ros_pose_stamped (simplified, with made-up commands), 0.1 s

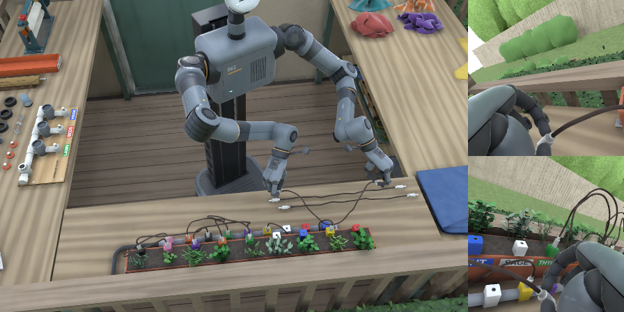R 527 -106 138, 30 -8 -95, 41 -89 20, 0, tips 17 35 107, 25 58 109, 6 45 63, -14 43 57. L 683 229 152, 29 -14 -95, -90 -37 -23, 0, tips 16 -36 107, 25 -58 109, 6 -45 63, -14 -43 56. Base. Camera 1157 -604 1412, -54 28 -80, 49 87 -3
right_pose: {position: {x: 0.5266, y: -0.1058, z: 0.1377}, orientation: {x: 0.962, y: 0.223, z: 0.137, w: 0.073}}
right_gripper: {position: 0.0000}
right_thumb: {thumb_x: 0.0166, thumb_y: 0.0352, thumb_z: 0.1069}
right_index: {index_x: 0.0249, index_y: 0.0578, index_z: 0.1089}
right_middle: {middle_x: 0.0056, middle_y: 0.0450, middle_z: 0.0632}
right_ring: {ring_x: -0.0136, ring_y: 0.0432, ring_z: 0.0567}
left_pose: {position: {x: 0.6834, y: 0.2294, z: 0.1520}, orientation: {x: -0.812, y: 0.560, z: -0.162, w: 0.028}}
left_gripper: {position: 0.0000}
left_thumb: {thumb_x: 0.0162, thumb_y: -0.0355, thumb_z: 0.1068}
left_index: {index_x: 0.0249, index_y: -0.0578, index_z: 0.1094}
left_middle: {middle_x: 0.0056, middle_y: -0.0450, middle_z: 0.0628}
left_ring: {ring_x: -0.0135, ring_y: -0.0426, ring_z: 0.0561}
base: {forward: 0.0000, left: 0.0000, turn_left: 0.000}

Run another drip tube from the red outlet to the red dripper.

right_pose: {position: {x: 0.5558, y: -0.0949, z: 0.1442}, orientation: {x: 0.961, y: 0.183, z: 0.201, w: 0.044}}
right_thumb: {thumb_x: 0.0196, thumb_y: 0.0472, thumb_z: 0.1019}
right_index: {index_x: 0.0239, index_y: 0.0457, index_z: 0.1010}
right_middle: {middle_x: 0.0056, middle_y: 0.0450, middle_z: 0.0631}
right_ring: {ring_x: -0.0135, ring_y: 0.0433, ring_z: 0.0567}
left_pose: {position: {x: 0.6969, y: 0.1995, z: 0.1634}, orientation: {x: -0.829, y: 0.517, z: -0.209, w: -0.022}}
left_thumb: {thumb_x: 0.0182, thumb_y: -0.0425, thumb_z: 0.1038}
left_index: {index_x: 0.0239, index_y: -0.0498, index_z: 0.1044}
left_middle: {middle_x: 0.0056, middle_y: -0.0450, middle_z: 0.0627}
left_ring: {ring_x: -0.0134, ring_y: -0.0426, ring_z: 0.0560}
